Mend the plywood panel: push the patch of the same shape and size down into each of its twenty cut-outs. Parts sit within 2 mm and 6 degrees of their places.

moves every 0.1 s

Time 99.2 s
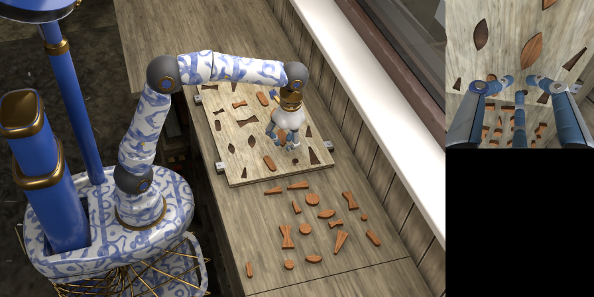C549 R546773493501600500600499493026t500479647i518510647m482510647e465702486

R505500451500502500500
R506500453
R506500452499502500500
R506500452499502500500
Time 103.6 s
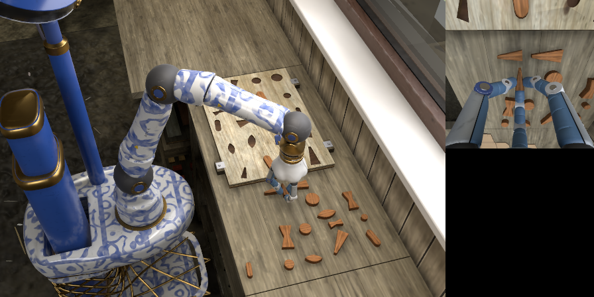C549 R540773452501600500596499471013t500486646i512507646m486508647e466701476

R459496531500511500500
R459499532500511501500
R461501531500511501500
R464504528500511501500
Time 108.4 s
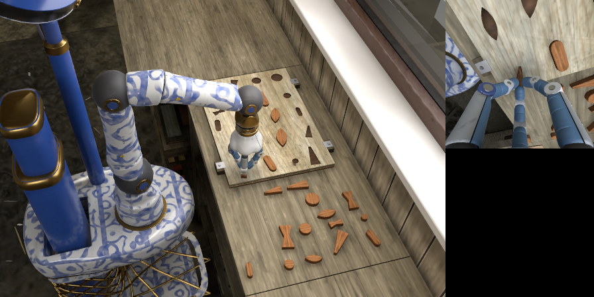C549 R515775474500600499581500442005t500490647i511506647m491505647e437695464

R500501502t500505500i496498500m505497499
R500501501t500505500i496498500m504497500
R500502500i496497500
R500506500i495497499m503498499
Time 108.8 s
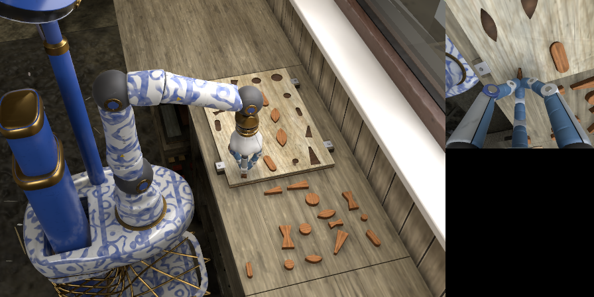C549 R516776474500600499581500442000t500493648i508504648m493504648e438695464

R500510500t500506497i494497497m507496496
R500511500
R500512500t500511494i488493492m514492492
R500514501t500516491i481489487m520488487
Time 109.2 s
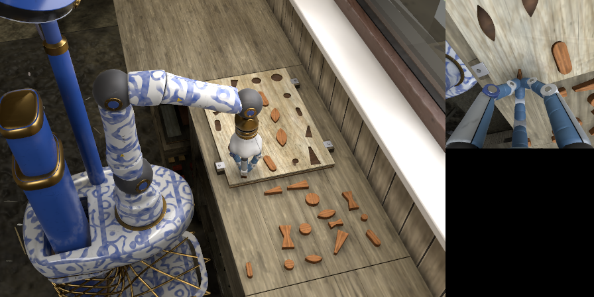C549 R515778474500600499581499442000t500493647i508505648m495503646e438695465

R500515501t500518490i479488485m520488486
hold
R500515501
hold
hold
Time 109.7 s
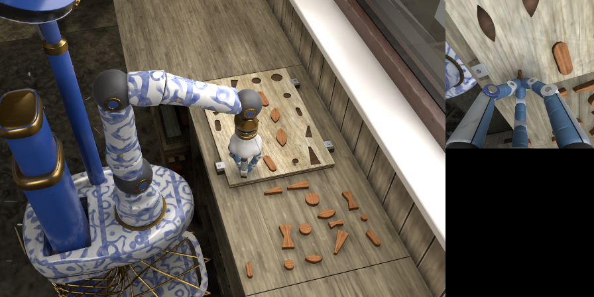C549 R515778474500600499581499442000t500494647i508505648m497504645e438695465

R500513500m518488488
R500514499
R500515499
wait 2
R500500497t500515491i482489487m515490491
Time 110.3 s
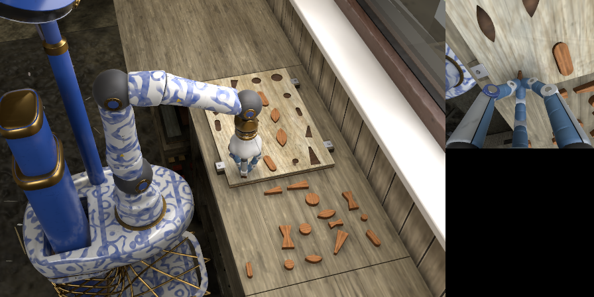C549 R515778474500600499581499442000t500494647i508505648m498503644e438695465

R500487491t500503496i493495493m503497497
R500483477499498500500t500490499i506503498m489505501
R501487465500497500500t500485500i511507500m484508502
R502494458500496500500t500487500
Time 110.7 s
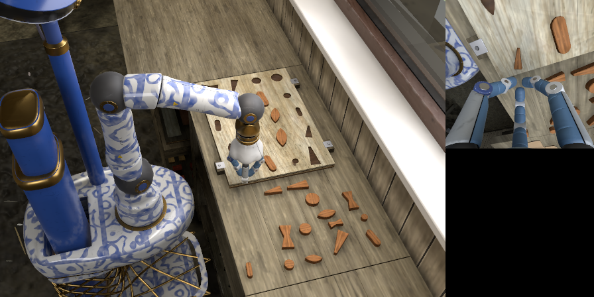C549 R516773463500600499583500444016t500482647i514508646m487508646e436696463

R502498453500496500500e501500495
R502499452499496500500t500498500m496502500e505500497
R502500452499495500500i501501500e508499503
R501500453499495500500
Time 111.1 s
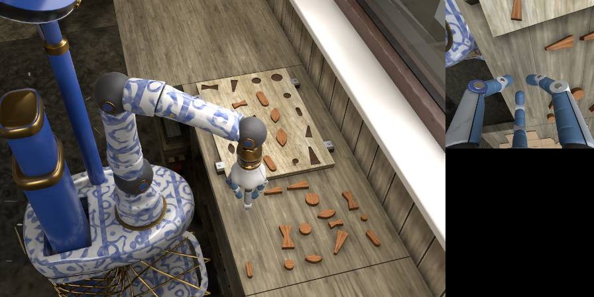C549 R516773442500600500587500450027t500478647i519511647m481511647e439696462

R502500452500496500500
R502500452500496500500
R502501452499496499500
R502501452499496499500
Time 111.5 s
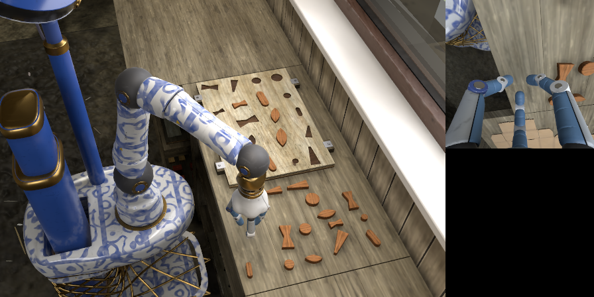C549 R516773421500600500589500455028t500478647i519511647m481511647e450696468

R502502452499495500500
R502505453499495500500
R501507456499496500500
R501510465500496500500
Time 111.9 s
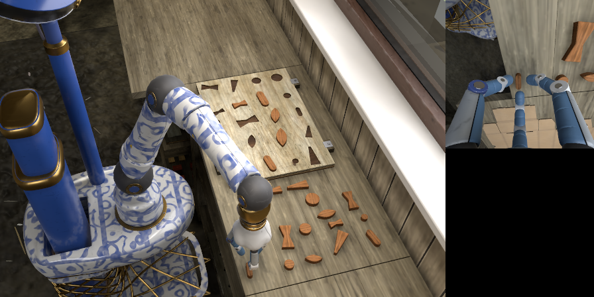C549 R517774404500600500592500461028t500478647i519511647m481511647e468701467

R501512475500495500500
R500511487499495499500
R500508495499496499500
hold
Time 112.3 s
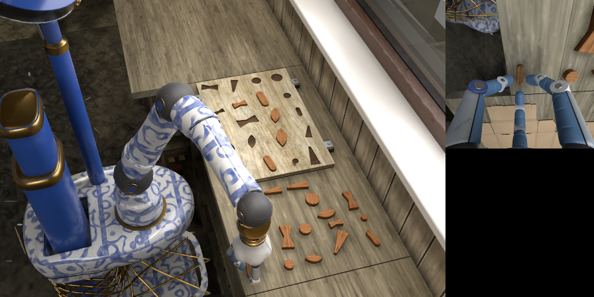C549 R517779396500600500594500467028t500478647i519511647m481511647e473704463

hold
R500500501
hold
hold
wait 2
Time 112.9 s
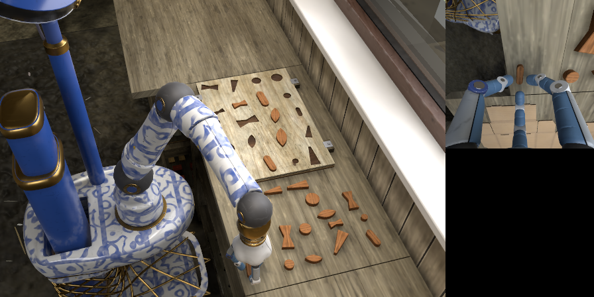C549 R517779397500600500594500467028t500478647i519511647m481511647e473703464

R500507500500503500500
R499512500500505500500
R500511500
R500507500500501500500
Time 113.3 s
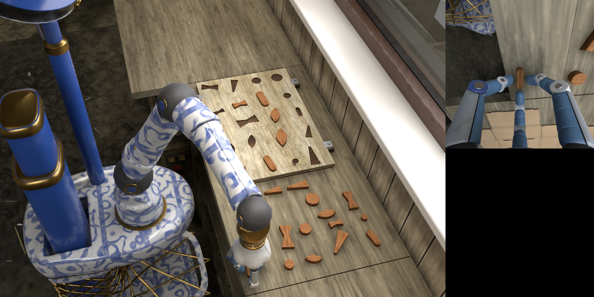C549 R517783397500600500593500463028t500478647i519511647m481511647e474704464

hold
hold
hold
Rt500508500i493496500m504497500
hold
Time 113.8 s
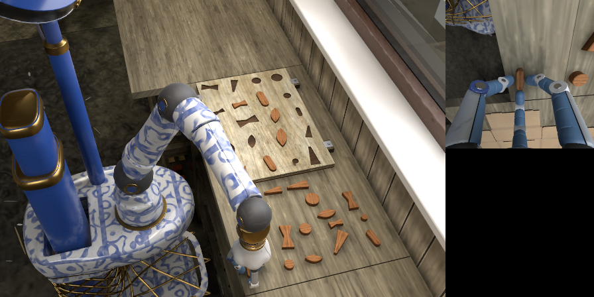C549 R517783397500600500593500463022t500482647i516509647m482510647e474704464

hold
Rm502499500
Rt500504499i495497498
Rt500505499i494496498
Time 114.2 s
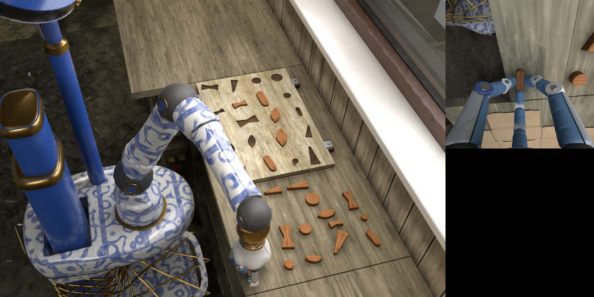C549 R517783397500600500593500463016t500486647i513508647m484509647e474704464

Rt500506498i492494497m502500500
Ri492493495
Rt500506497i492491495m503499499
Rt500506496i491490493m504498498
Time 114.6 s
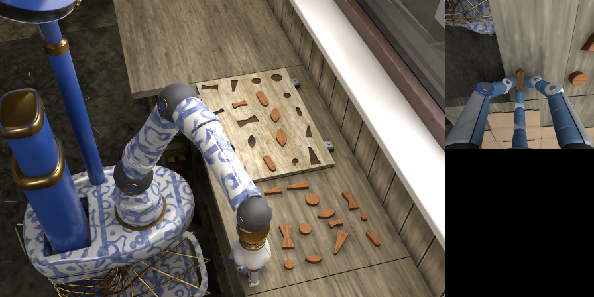C549 R517783397500600500593500463015t500486647i512508647m484509647e474704464

hold
hold
R500491500
R501481502
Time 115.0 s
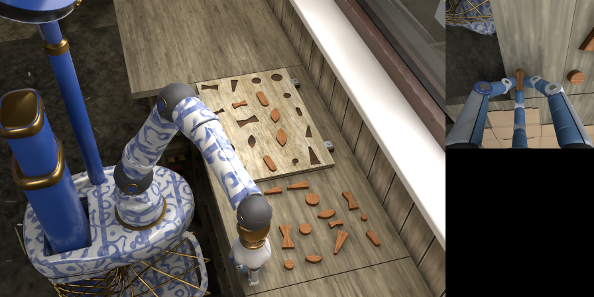C549 R517782397500600500593500463014t500485647i512507647m485508647e474704464

R504476512
R507476524e488494512
R511483537500499500500
R514490545
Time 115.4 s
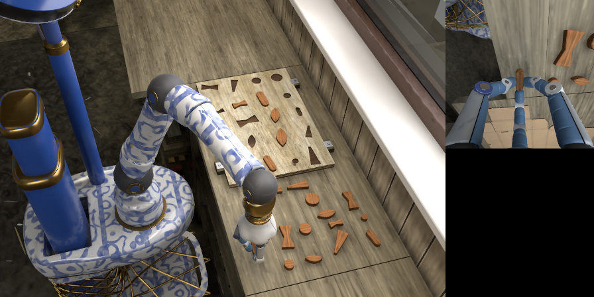C549 R521772409501600499593499464014t500485647i512507647m485508647e468701468

R515495549501499501500
R515498550501499501500
R515500550500499500500
R515499549
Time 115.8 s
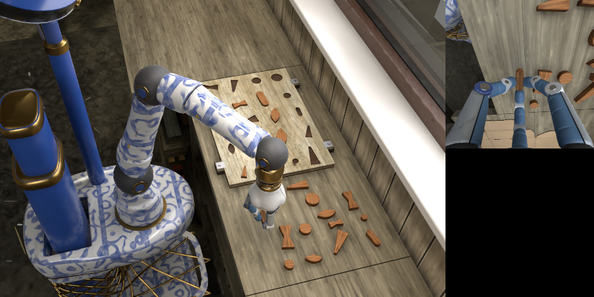C549 R527772430500600499594500465014t500485647i512507647m485508647e460698473

R515500549501499500500
R515500549
R515500549501499500500
R516500549
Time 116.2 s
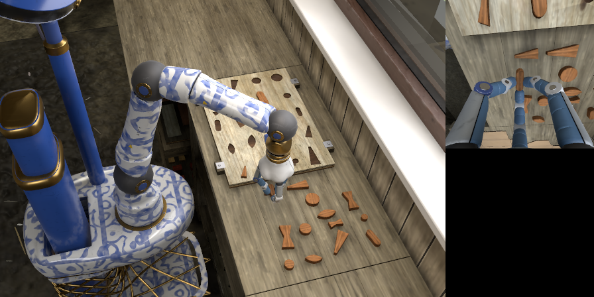C549 R533772449500600499594500466014t500485647i512507647m485508647e458698476

R516500550501498500500
R515500549
R515500549
R515501549
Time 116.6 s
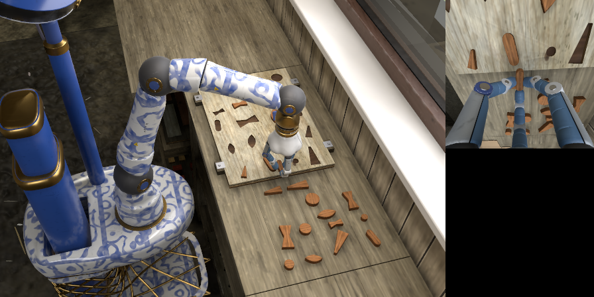C549 R541771473500600500595500467014t500485647i512507647m485508647e461700483

R515501549501499500500e511508522
R515500549500498500500
R515500549
R515501548501499499500
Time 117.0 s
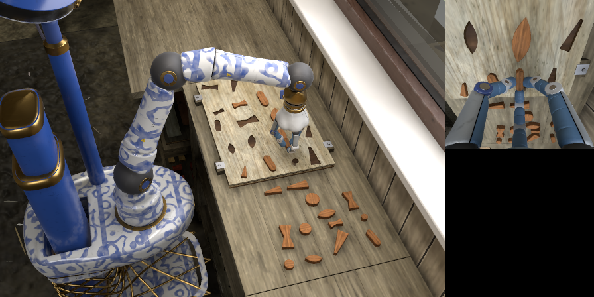C549 R548771495500600499595500469014t500485647i512507647m485508647e467704493

R515501549
R515500549501499500500
R515501549
R515502548501499500500
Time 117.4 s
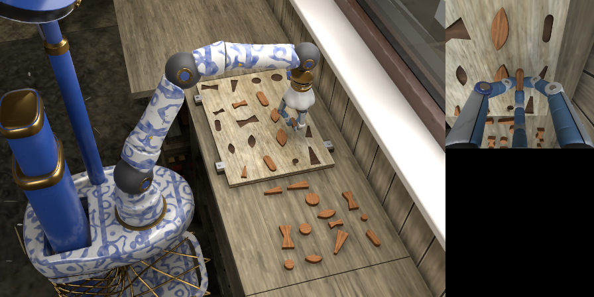C549 R555772516500600500595500470014t500485647i512507647m485508647e475711502

R515503546501498499500
R514505542
R510507534500499500500
R507509524
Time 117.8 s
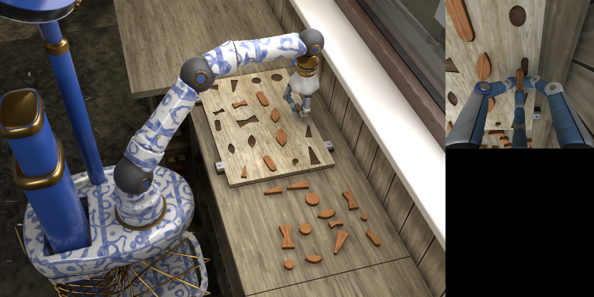C549 R560773532500600499596500472014t500485647i512507647m485508647e483721509

R505508513501499500500
R502506506
R500503502
hold
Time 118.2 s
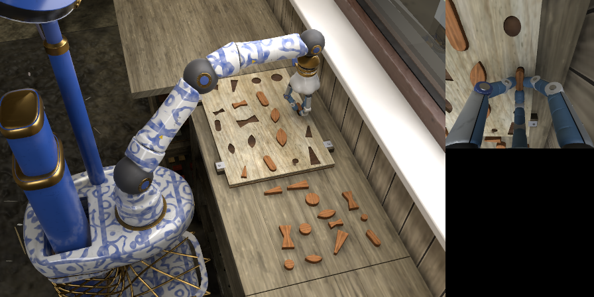C549 R561776536500600500596500473014t500485647i512507647m485508647e485724511

hold
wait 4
R501503499
R502506499
R501506500
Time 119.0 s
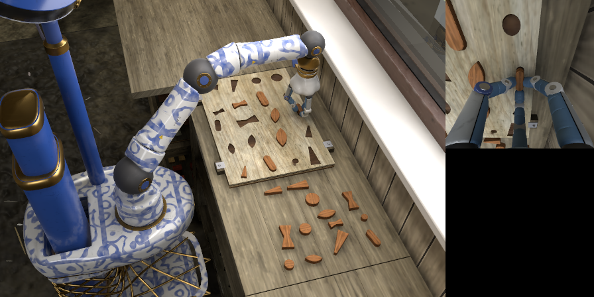C549 R562778535500600500596500473014t500485647i512507647m485508647e485724511

R500505500
R500504500
R500504500
hold
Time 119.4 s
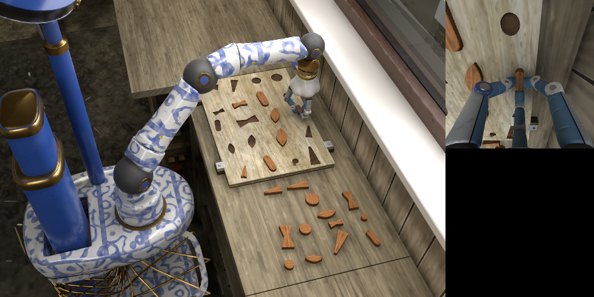C549 R562779535500600500596500473014t500485646i512507646m485508646e485724511

Rt500502500i500500501m500501500
Rt500503501m500501501
Ri500499501
hold
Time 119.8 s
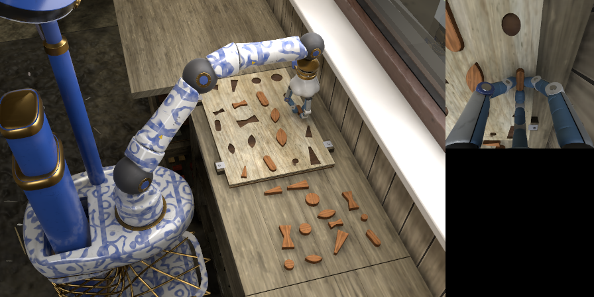C549 R562779535500600500596500473015t500486648i512509647m484510647e485724511

R501502500t500500499i499499500m500499500
R501501500t500498499i500499499m500500499
Rt500498499i501500499m499500499
Rt500498499i502501499m498501499
R500499500t500497500i503501500m497501500
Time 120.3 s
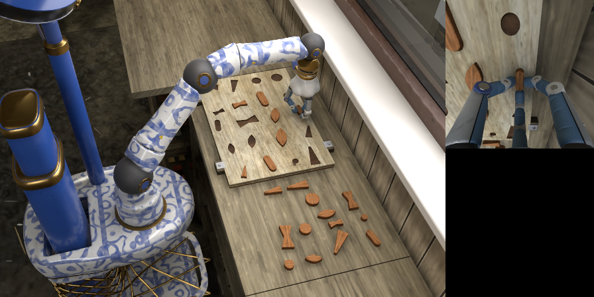C549 R562779535500600500596500473018t500484647i513509647m484510646e485724511

R500497500t500493500i507503500m495503500
R500491500i506503500m497502500
R500485499t500497500i504502500m499501500
R500489500
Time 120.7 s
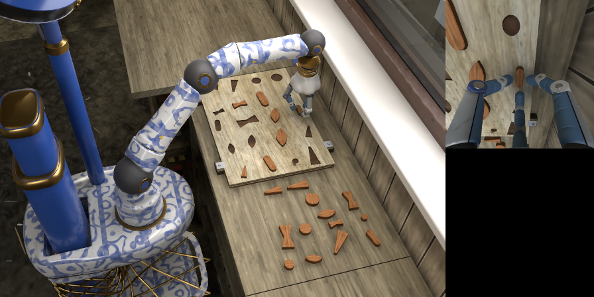C549 R562775535500600500596500473029t500477647i519511647m480512646e486724510

R500496500
hold
hold
R500499501t500506500i496497500m504498500
R499498503
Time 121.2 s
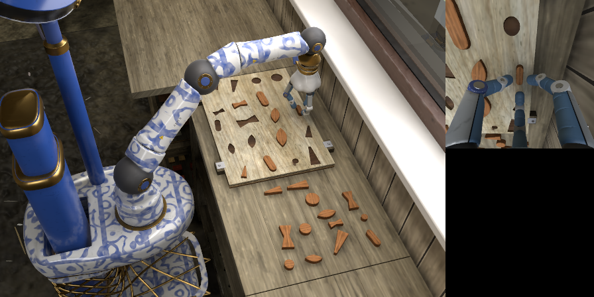C549 R562774535500600500596500473029t500478647i519511647m480511646e486724510

R499498503t500506500i496497500m504498500
R499499503t500506500i495498500m504497500
R499500503t500506500i495498500m504497500
R499501503t500506500i495498500m504497500
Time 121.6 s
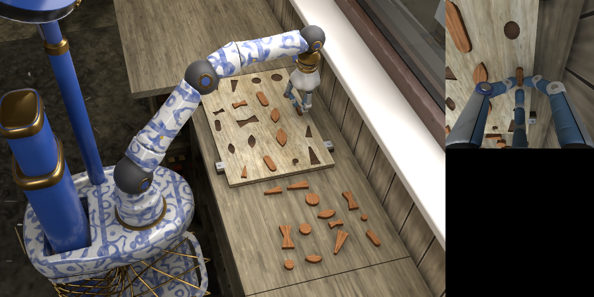C549 R561774537500600500596500473014t500487647i513508647m486508647e486724511

R499501502t500506500i495497500m504498500
R499501502t500506500i495497500m505498500
R499501501t500505500i495497500m505498500
R500502500i495497500m505497500
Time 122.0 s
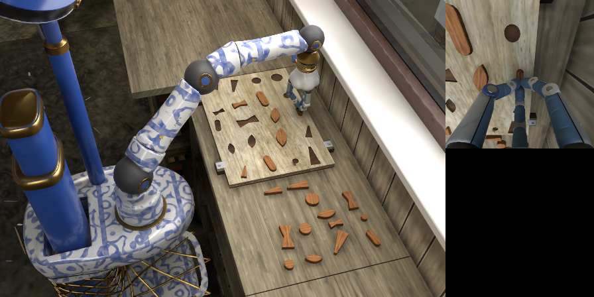C549 R561774538500600500596500473002t500494647i508505647m491506647e486724511

R500506500t500502499i495497499m505497499e497501505
R500511500t500503499i497498499e496501506
R500513500t500506497i494496496m505497497e497500503
R500515500t500511494i488492492m511493493
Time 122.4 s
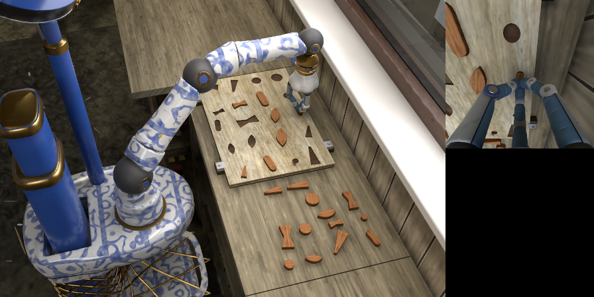C549 R561777538500600500596500473000t500494648i507505647m493505647e485724512

R500517500t500516491i481488487m518489488
R502520500t500517490i480487486m519488486
R502520500499501501500
Rt500516491
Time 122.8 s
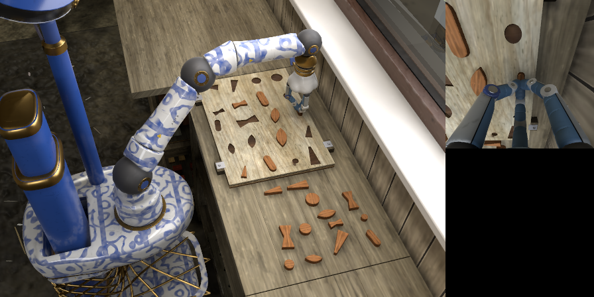C549 R560777538501600501596499473000t500496646i505505646m494505646e484724512

hold
hold
R502503496t500512493i484489489m515490489
R502489491t500499497i497496495m503497495
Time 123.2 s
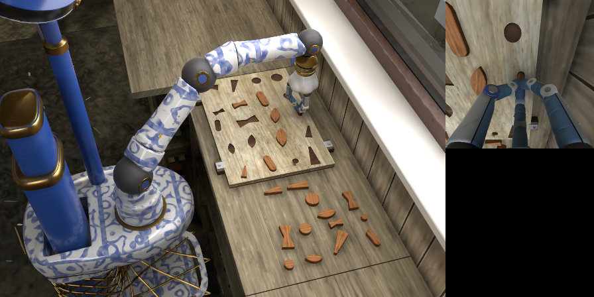C549 R561777537500600500596500472000t500495646i506505646m494504646e484724512

R499485477t500485500i511505500m489505500
R495487464t500480500i516508500m484509501
R494494453
R493497447
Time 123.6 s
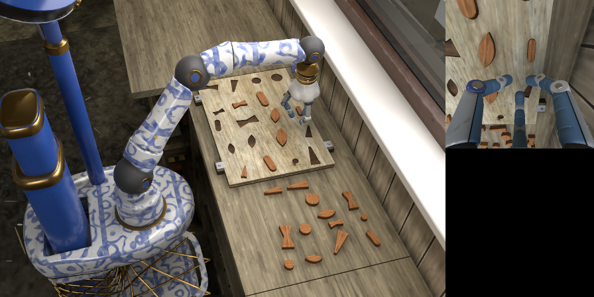C549 R559773520500600500596500472030t500476646i519511646m480512646e480717506

R492498444
R493499444i502501501
R493500445e490487482
R493499445499499500500e491489483
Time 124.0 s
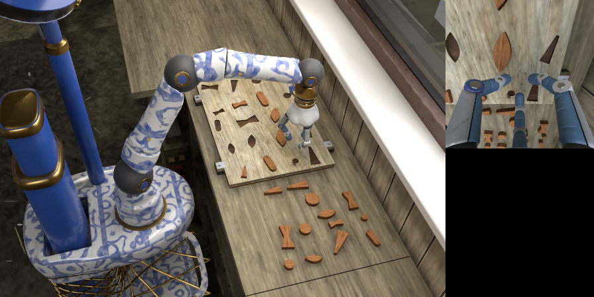C549 R555773496500600501596500472035t500474646i522513647m478513647e475709497

R493499445e493491482
R493500444e495492481
R493500444e497494482
R492499444e499496483
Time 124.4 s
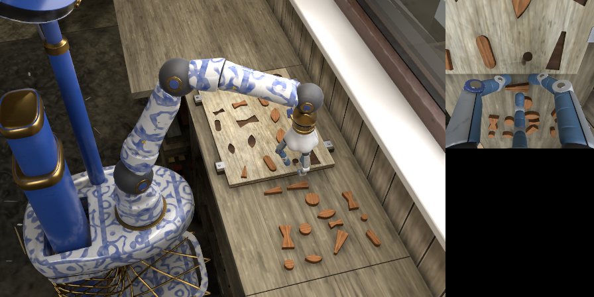C549 R552773471500600500596500473035t500474646i522513647m478513647e473705488

R492499445e501497484
R493499445e503498484
R493500444e506500484
R493501444e508502485
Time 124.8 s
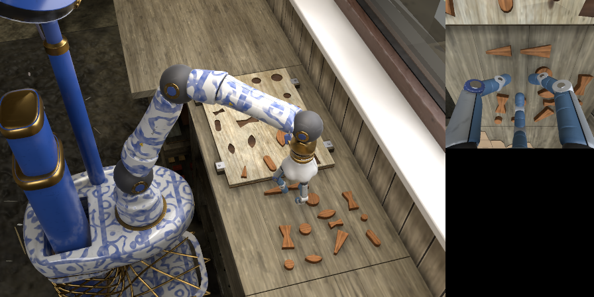C549 R548772450500600500596500473035t500474646i522513647m478513647e474704481

R493500445e510504484
R493500445e512505483
R493501444e514506481
R493502445e515508480
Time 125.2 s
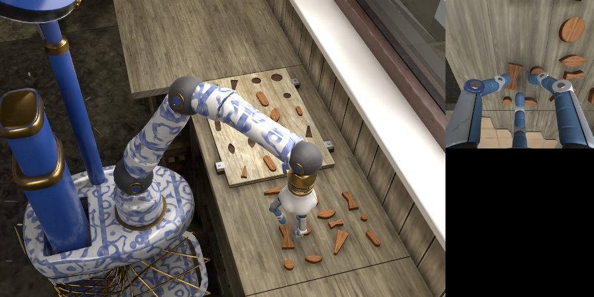C549 R545773423500600500596500473035t500474646i522513647m478513647e479707473

R493503449e514509479
R494506455e513510480
R495510465500499499500e511508484
R497512476
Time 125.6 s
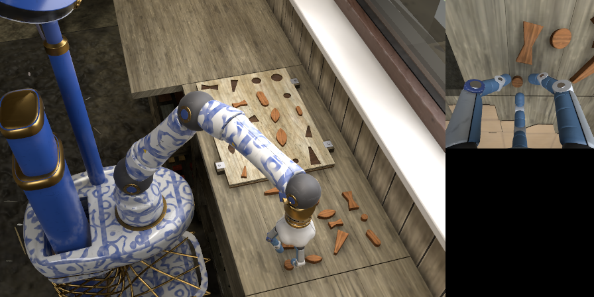C549 R542776405500600501597500474035t500474646i522513647m478513647e486711464

R498510487
R499508495
hold
hold
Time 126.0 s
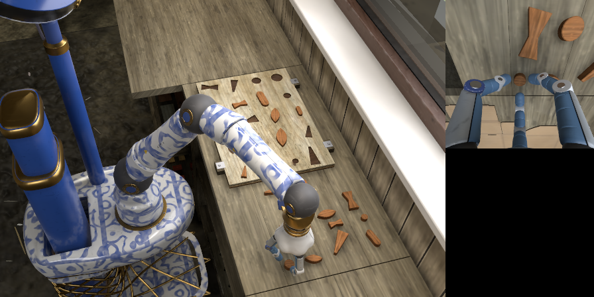C549 R542779403500600500597500474035t500474646i522513647m478513647e487712462

hold
R500500500
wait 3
R500506500
R500511500
R500510500
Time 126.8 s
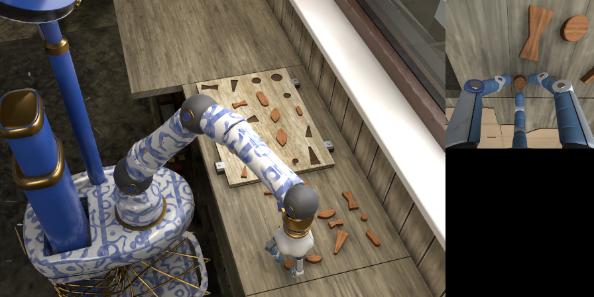C549 R542781403500600500597500474035t500474646i522513647m478513647e487712462

R500506500
R500503500
R500501500
hold
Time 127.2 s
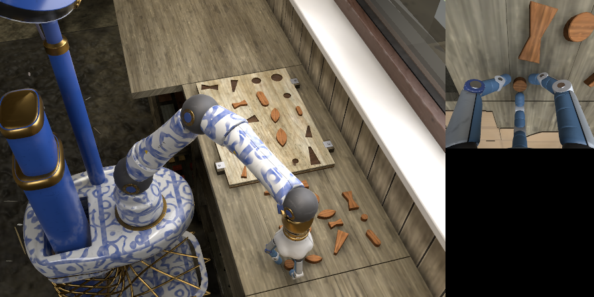C549 R542783403500600500597500474035t500474646i522513647m478513647e487712463

hold
Rt500502500i497498500m502498500
Rt500504500i495497500m504497500
Rt500504500i495497500m504497500
Rt500504500i495497500m505498500
Rt500504500i496498500m505498500
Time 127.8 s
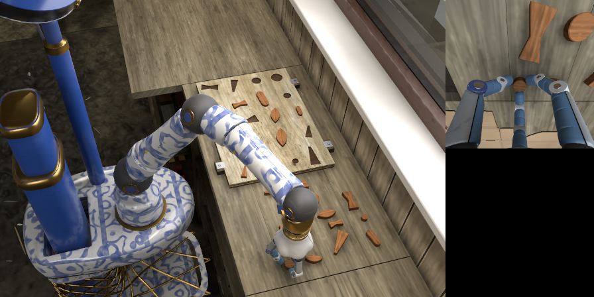C549 R542783403500600500597500474025t500479646i517510647m482510647e487712463

Rt500504501m504498500
Rt500501499i496498498m503498498
Rt500505497i491495495m508495495
Rt500510495i486492492m513492493
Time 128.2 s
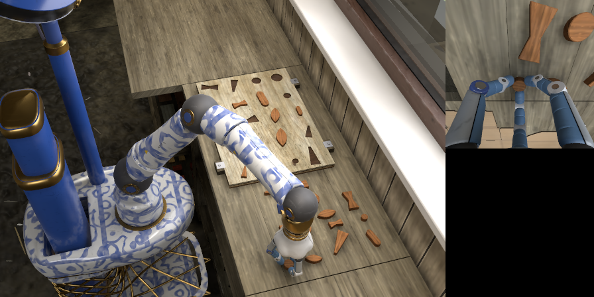C549 R542783403500600500597500474021t500480646i515508646m484509646e487712463

Rt500511495i485492492m514492493
Rm514493493
Ri487492493
hold
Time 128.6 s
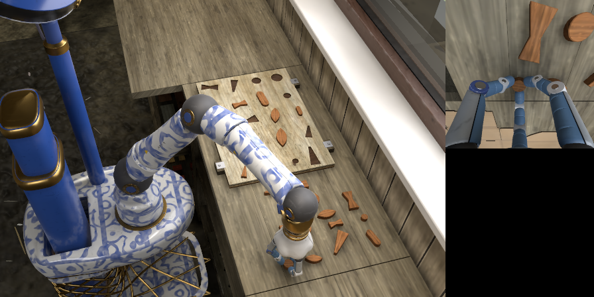C549 R542783403500600500597500474019t500481646i514508646m484509646e487712463

hold
R500491500
R500481503
R501477514t500507497i491495495m509495495
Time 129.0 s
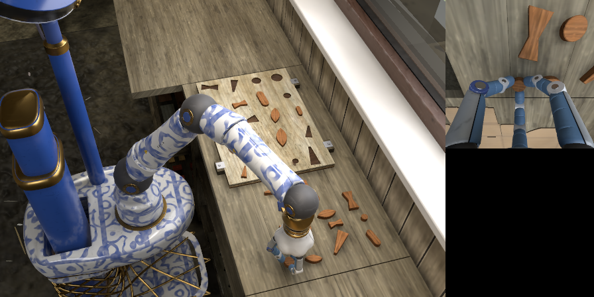C549 R542779404500600500597500474019t500481646i514508646m484509646e486712463

R502478526i491495496
R503484540
R503490550
R504495555
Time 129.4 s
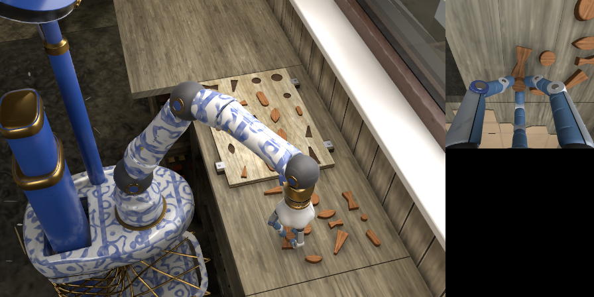C549 R543772420501600500597499474020t500481646i515508646m484509646e479707470

R504499555500500501500i490494495
R503500555t500508496i489494494m511494495e485494520
R503499555
R504499555i488493494m511493494
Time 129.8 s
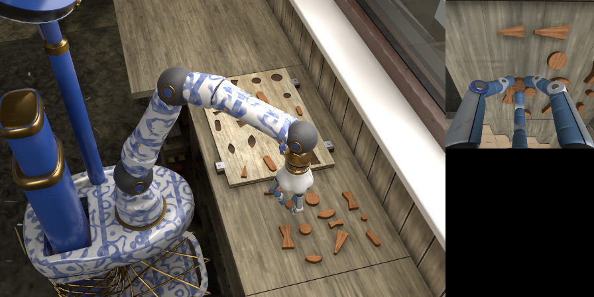C549 R545772444500600499597500474019t500481646i514508646m484509646e472703479

R504500555t500509496m512493494
R504500555
R503500555t500510496i488493493m513493493
R503500554
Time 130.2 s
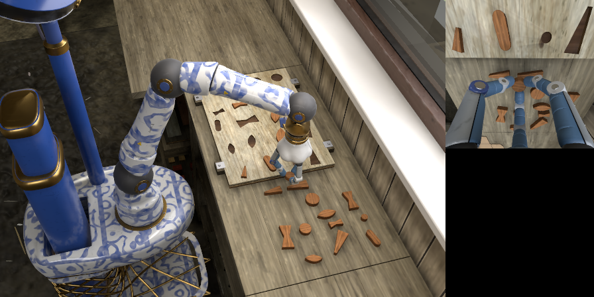C549 R547772468500600499597500474019t500481645i514508646m484509646e468702484

R503500555i487492493m514492493
R504500555
R504500555e502506520
R504501554e504508522
